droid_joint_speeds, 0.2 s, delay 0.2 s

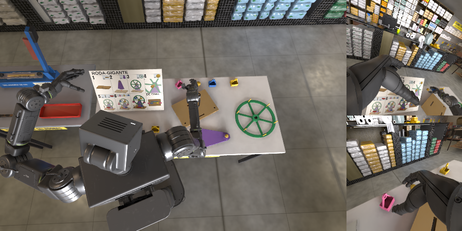R joints -8 18 23 102 10 -49 70, 485 -455 126, 62 26 -74, 36 -93 -3, 61, tips 13 3 105, 20 76 105, 5 76 105, -9 34 55, -18 33 51. L joints 55 51 -33 120 89 -56 67, 480 79 505, -17 -87 -47, -98 19 0, 81, tips 13 10 103, 18 -89 104, 3 -89 105, -11 -90 102, -24 -88 86. Torso joints 814. Base. Camera -74 -124 1228, 33 -14 -93, -37 -93 1

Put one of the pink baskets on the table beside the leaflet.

[0.20, -0.09, -0.06, -0.30, -0.30, 0.06, 0.04, 0.24, 0.000, 0.000, 0.000, 0.000, 0.000, 0.000, 0.000, 0.000, 0.000, 0.000, 0.000, 0.000, 0.000, 0.000, 0.000, 0.00, 0.00, 0.00, 0.01, 0.00, 0.00, 0.01, 0.00, 0.000, 0.000, 0.000, 0.000, 0.000, 0.000, 0.000, 0.000, 0.000, 0.000, 0.000, 0.000, 0.000, 0.000, 0.000, 0.000, 0.000, 0.000, 0.00]
